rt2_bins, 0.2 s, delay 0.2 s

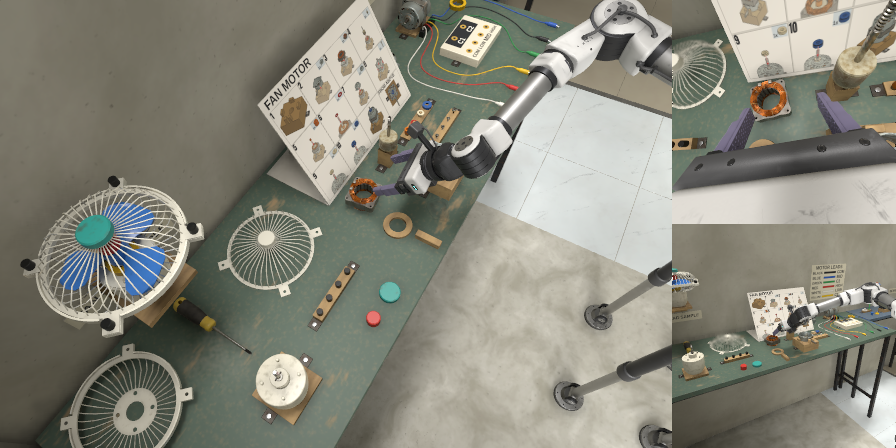R 858 220 90, 74 7 -67, 9 -100 0, 88. Base. Camera 595 762 913, 31 -39 -87, -84 -53 -6

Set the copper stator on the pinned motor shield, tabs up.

0 131 132 126 129 129 129 51 128 128 128
